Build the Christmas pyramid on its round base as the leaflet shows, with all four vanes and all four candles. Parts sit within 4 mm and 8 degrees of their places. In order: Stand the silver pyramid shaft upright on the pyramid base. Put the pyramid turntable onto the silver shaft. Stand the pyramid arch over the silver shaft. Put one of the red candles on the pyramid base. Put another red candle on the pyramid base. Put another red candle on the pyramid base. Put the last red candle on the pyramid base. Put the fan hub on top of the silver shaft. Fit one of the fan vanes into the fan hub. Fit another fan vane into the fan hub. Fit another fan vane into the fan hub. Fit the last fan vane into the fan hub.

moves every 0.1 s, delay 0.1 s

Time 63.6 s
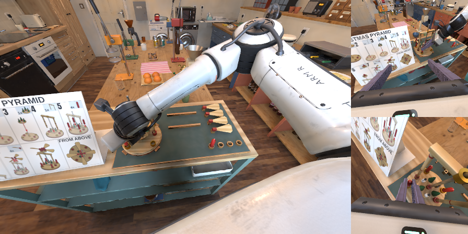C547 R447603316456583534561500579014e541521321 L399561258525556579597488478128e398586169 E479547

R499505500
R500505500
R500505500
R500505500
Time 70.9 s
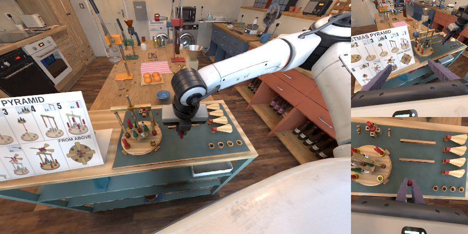C547 R504600322498597526600499510015e577518320 L399561258525557579597488478128e398586169 E479547

R450503497500471501500
R449505495500475501500
R459506493500482500500
R473506494500489501500
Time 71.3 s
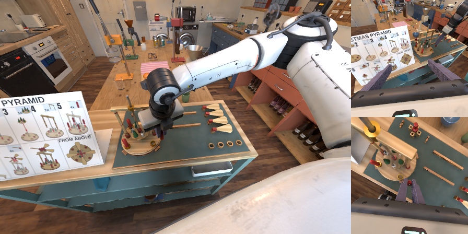C547 R482601321487597522586500552015e563519322 L399561258525557579597488478128e398586169 E479547

R487504497
hold
R500500500500500500500
hold
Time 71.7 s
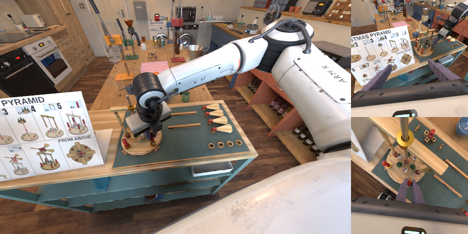C547 R475602319484597520580500560015e557521323 L399561258525557579597488478128e398586169 E479547

R501501500
R501502500
R500504500
R500505500
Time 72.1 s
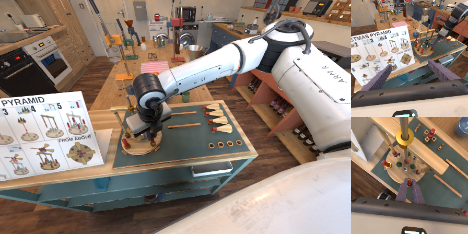C547 R475603319484597520580500560015e557521323 L399561258525556579597488478128e398586169 E479547

R500505500
R500505500
R500504500
R500504500
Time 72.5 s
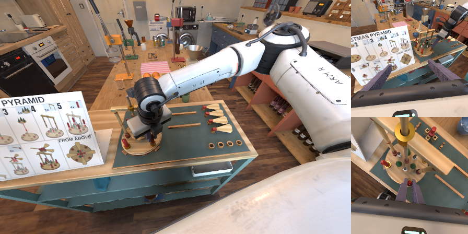C547 R475605319484597520580500560015e556522323 L399561258525556579597488478128e398586169 E479547

R500505500
R500505500
R500505500
R500505500
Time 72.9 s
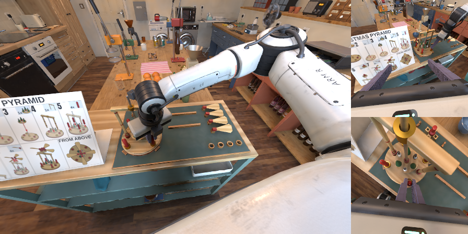C547 R475607319484597521580500560015e556524323 L399561258525556579597488478128e398586169 E479547

R500505500
hold
hold
hold
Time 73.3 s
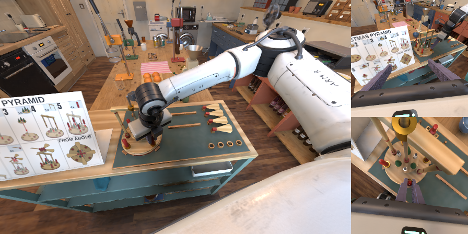C547 R475608319484597521580500560015e556524323 L399561258525556579597488478128e398586169 E479547

R500502500500500499513
hold
R501502500500500500500
R500501500
R501494499
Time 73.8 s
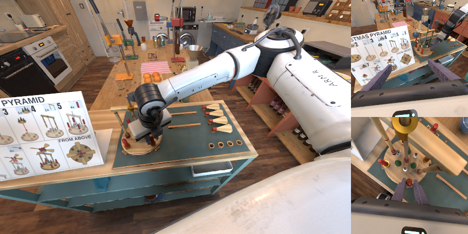C547 R475609319485597521580500560028e556524323 L399561258525556579597488478128e398586169 E479547

R502484496
R505477497
R510475500e513484497
R518475509
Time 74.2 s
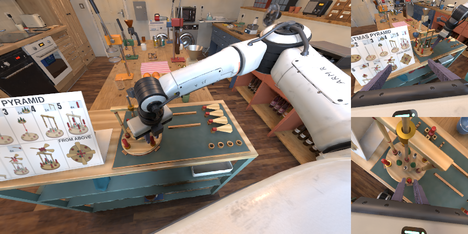C547 R476603318485597521580500560028e558521323 L399561258525556579597488478128e398586169 E479547

R527475521501499500500
R531476532501498501508
R529477539502496501500
R519477545503494502500
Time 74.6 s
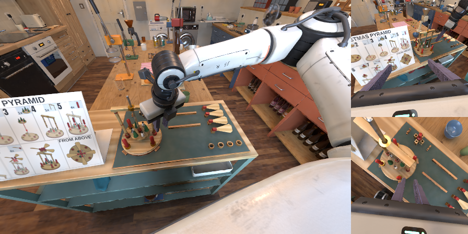C547 R487592327483596521579500561028e572517321 L399561258525556579597488478128e398586169 E479547

R506480549504492503500
R490486550505491504500e500501500
R473493545505491504500
R460501539505491504500
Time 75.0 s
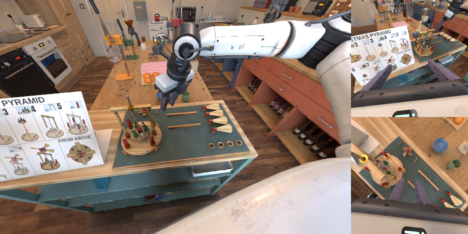C547 R490583348476594524571500570036e580518319 L399561258525556579597488478128e398586169 E479547

R454511532504492504500
R454519525503495503500
R457527520502497502500
R466528514502498501500
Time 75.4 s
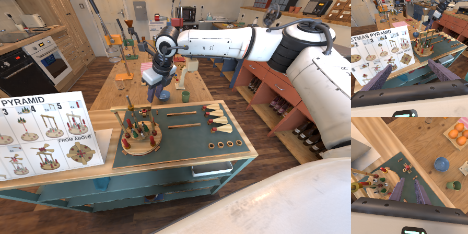C547 R472587363469591525563500577036e565522323 L399560258525557579597488478128e398586169 E479547

R478524509
R488516505501500501500
R495508501
R499502500
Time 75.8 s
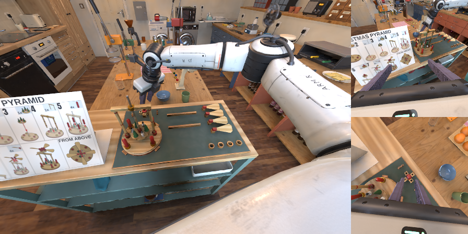C547 R462597368467591526562500579036e554529324 L399561258525557579597488478128e398586169 E479547

hold
hold
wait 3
R500499499
hold
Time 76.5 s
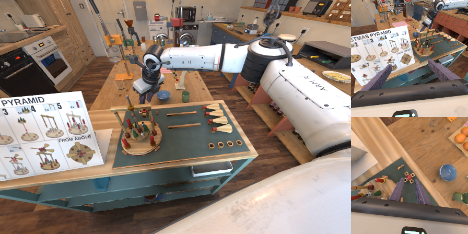C547 R461597368467591526562500579036e554529324 L399561258525556579597488478128e398586169 E479547

R500500500
hold
R499502501
R496509502
R493517504
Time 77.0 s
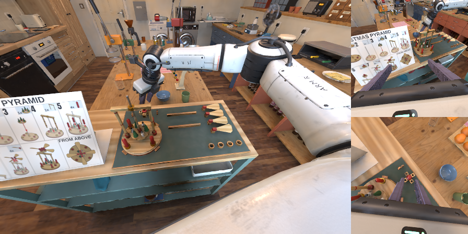C547 R461598368467591526562500579036e554529324 L399561258525556579597488478128e398586169 E479547

R492520506
R492520506
R494518505
R495515504
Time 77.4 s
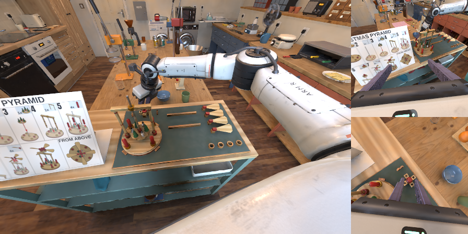C547 R458607370467591526562500579036e549534324 L399561258525556579597488478128e398586169 E479547

R495513504
R495512503500500500464
R498507502
hold
